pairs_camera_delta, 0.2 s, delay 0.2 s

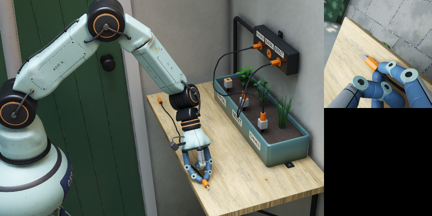R 126 212 1445, 22 97 -4, -19 9 98, 16, tips 0 28 102, 9 4 148, -9 4 148. Camera 985, -8 -84 -54

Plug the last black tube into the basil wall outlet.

position x=-1 y=-5 z=-4 grip=-15 thumb thumb_x=+0 thumb_y=+0 thumb_z=+0 index index_x=-14 index_y=+0 index_z=-7 middle middle_x=+14 middle_y=-1 middle_z=-7
